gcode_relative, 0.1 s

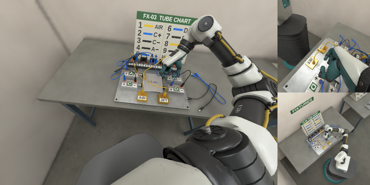R 349 -352 136, -40 2 -91, 33 94 -12, 11, tips 17 28 107, 18 65 108, 6 43 74, -10 41 66, -22 39 60. Base. Head -27 48. Camera 141 -41 487, 46 -30 -84, -45 -89 7

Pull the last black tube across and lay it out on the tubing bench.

G91 G1 X-0.4 Y-0.4 Z-0.1 A0.0 B0.0 C0.0 S11.4
M100 (base) 1.2 1.2 -0.4
